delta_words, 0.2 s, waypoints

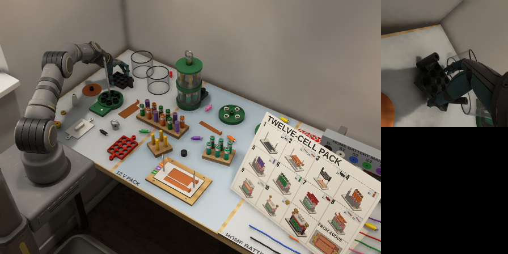R -308 1187 1545, 17 98 -11, 56 0 83, 76, tips 13 -5 104, 18 84 105, 4 84 105. Base. Camera 2029, 0 69 72, 100 0 0

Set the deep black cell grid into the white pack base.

R down 8 tipaway 0 open 1t500499500i500500500m500501499 B500500500
